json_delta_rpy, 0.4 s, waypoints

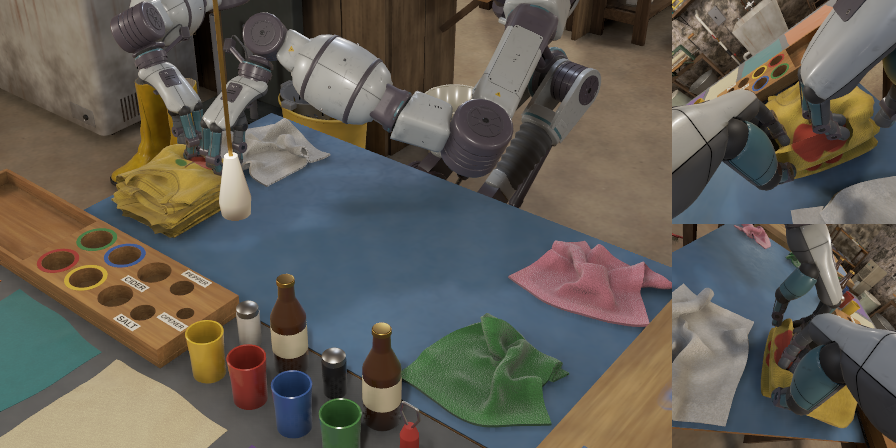R 865 -37 872, -1 2 -100, 7 100 2, 33, tips 21 33 153, 30 86 154, 6 86 154. L 843 85 877, 0 0 -100, -96 -28 0, 29, tips 21 -35 153, 29 -85 154, 6 -85 155. Base. Camera 1669 1528 1805, -50 -67 -55, -79 62 -3

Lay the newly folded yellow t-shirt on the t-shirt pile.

{"right": {"position": {"x": -0.6, "y": -4.2, "z": -0.7}, "grip": 0.41, "thumb": {"thumb_x": -0.1, "thumb_y": -7.8, "thumb_z": 0.0}, "index": {"index_x": -0.6, "index_y": 9.2, "index_z": 0.8}, "middle": {"middle_x": 0.0, "middle_y": 8.9, "middle_z": 0.0}}, "left": {"position": {"x": -2.9, "y": -0.7, "z": -0.3}, "rotation": {"roll": 0.0, "pitch": 0.1, "yaw": 0.0}, "grip": 0.32, "thumb": {"thumb_x": 0.0, "thumb_y": 5.0, "thumb_z": 0.0}, "index": {"index_x": 0.0, "index_y": -2.5, "index_z": 0.4}, "middle": {"middle_x": 0.0, "middle_y": -5.0, "middle_z": 0.0}}}
